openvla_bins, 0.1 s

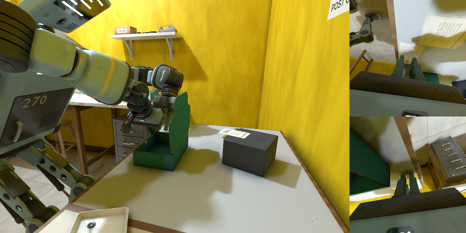R -72 64 722, 24 65 72, -91 -10 40, 10. L -48 42 773, -20 96 -18, 91 11 -40, 20. Base. Camera 1028, 0 -96 -26

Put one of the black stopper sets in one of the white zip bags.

128 128 128 128 128 128 19 128 131 129 128 128 128 47 128 128 128
